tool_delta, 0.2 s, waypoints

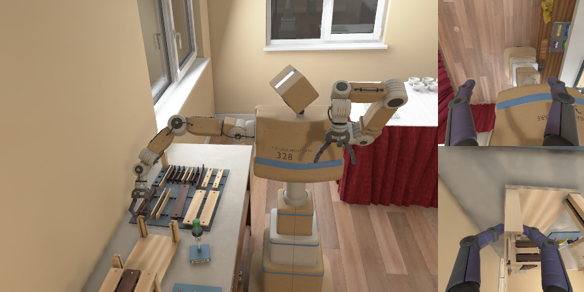R -441 1148 1323, -7 86 -50, 98 -3 -20, 20, tips 0 -17 144, 0 19 146. L 421 833 1259, 0 100 0, -99 0 14, 126, tips 0 75 146, 0 -74 147. Base. Camera 1271, -3 50 86, 100 6 0

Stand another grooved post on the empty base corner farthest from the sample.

R507501507500501500485t500526486i500460477 L500500500 B500500500
